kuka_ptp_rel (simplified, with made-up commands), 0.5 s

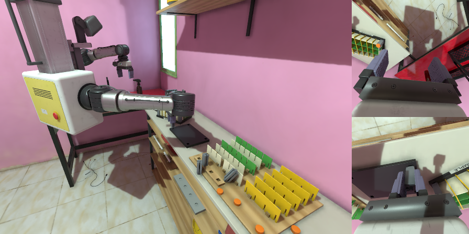R joints 90 75 -101 119 85 -80 81, 418 -382 80, 0 1 -100, 59 81 1, 21. L joints 113 19 -87 99 113 -97 82, 449 12 336, 0 0 -100, 0 100 0, 94. Torso joints 218. Base. Camera -442 -883 557, 80 44 -41, 48 -88 -1

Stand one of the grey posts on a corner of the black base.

R: PTP_REL {A1 -1.15, A2 -0.29, A3 -0.43, A4 -0.39, A5 -0.97, A6 1.23, A7 0.07}
R: GRIP(0.3)
